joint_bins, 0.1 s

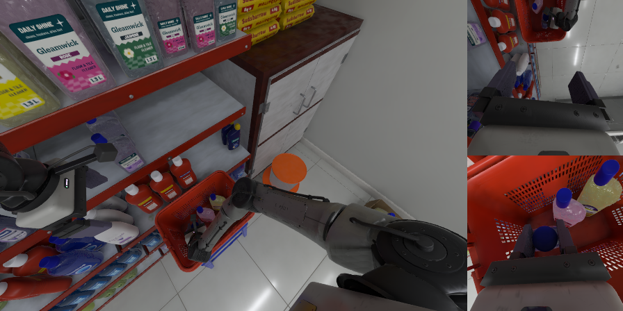R joints 50 0 -125 68 10 -74 -48, 449 -1 106, 71 -18 -68, -25 -97 0, 39. L joints 99 36 -83 109 -75 91 -29, 466 100 643, -3 -15 -99, -97 25 -1, 94. Torso joints 553. Base. Camera 213 -45 978, 41 -35 -84, -65 -76 0

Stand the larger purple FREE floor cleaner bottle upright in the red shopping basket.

125 128 130 124 125 130 127 80 128 128 128 128 128 128 128 255 128 128 128 128
